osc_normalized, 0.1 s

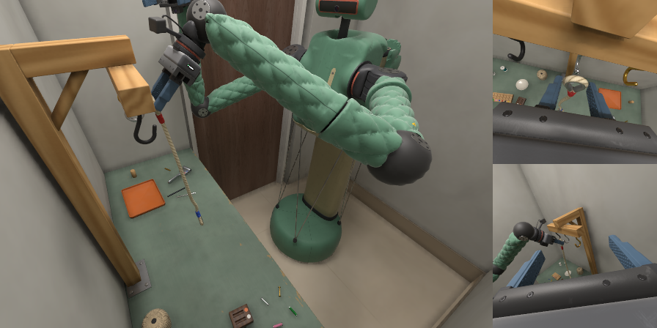R 721 -245 779, 73 68 -7, 68 -73 -5, 110. L 908 121 611, 69 -6 -72, -8 -100 0, 43. Camera 1039 657 823, -46 -64 -61, -81 59 0

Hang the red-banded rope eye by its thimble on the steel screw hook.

[0.000, 0.000, 0.000, 0.000, 0.000, 0.000, -1.00, 0.024, -0.006, -0.011, 0.000, 0.009, 0.001, 0.40]
